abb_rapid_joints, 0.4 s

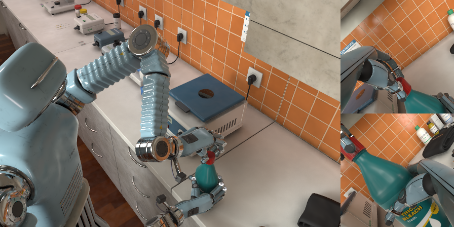R joints 17 10 -29 98 57 -24 46, 503 145 129, -17 98 -10, 98 18 1, 69, tips 16 49 128, 24 133 128, 6 135 127, -12 137 122, -27 151 107. L joints 125 43 -113 120 70 -97 142, 512 133 265, 16 14 -98, -70 -68 -21, 29, tips 16 -67 127, 25 -112 128, 6 -112 128, -11 -105 123, -28 -108 106. Torso joints 448. Camera 470 -483 972, -10 75 -66, 99 14 0
T_ROB_R: MoveAbsJ [17.3,10.3,-29.2,98.5,57.3,-24.0,45.7], vmax, fine, tool0;
T_ROB_R: g_MoveTo 68.7;
T_ROB_R: Set_thumb [16.0,48.7,128.2];
T_ROB_R: Set_index [24.5,133.4,127.7];
T_ROB_R: Set_middle [6.3,134.5,127.3];
T_ROB_R: Set_ring [-11.5,136.8,122.3];
T_ROB_R: Set_little [-27.3,150.9,106.8];
T_ROB_L: MoveAbsJ [124.5,42.7,-113.4,120.2,69.9,-97.3,141.8], vmax, fine, tool0;
T_ROB_L: g_MoveTo 28.9;
T_ROB_L: Set_thumb [15.9,-67.0,126.8];
T_ROB_L: Set_index [25.3,-112.4,127.7];
T_ROB_L: Set_middle [6.2,-112.4,127.8];
T_ROB_L: Set_ring [-11.4,-104.9,122.7];
T_ROB_L: Set_little [-27.5,-107.5,106.3];
Set_torso [448.4];

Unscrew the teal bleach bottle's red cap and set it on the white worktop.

T_ROB_R: MoveAbsJ [17.3,10.1,-29.2,98.3,57.1,-24.2,45.9], vmax, fine, tool0;
T_ROB_R: g_MoveTo 52.5;
T_ROB_R: Set_thumb [17.0,66.7,128.2];
T_ROB_R: Set_index [23.6,116.6,127.6];
T_ROB_R: Set_middle [6.3,124.6,126.4];
T_ROB_R: Set_ring [-10.5,130.9,123.3];
T_ROB_R: Set_little [-27.1,149.8,107.7];
T_ROB_L: MoveAbsJ [125.0,50.3,-115.5,128.6,58.0,-90.1,135.5], vmax, fine, tool0;
T_ROB_L: g_MoveTo 45.5;
T_ROB_L: Set_thumb [15.8,-55.7,127.8];
T_ROB_L: Set_index [24.8,-121.6,127.8];
T_ROB_L: Set_middle [6.1,-122.1,127.9];
T_ROB_L: Set_ring [-11.4,-119.3,122.7];
T_ROB_L: Set_little [-27.5,-120.9,105.3];
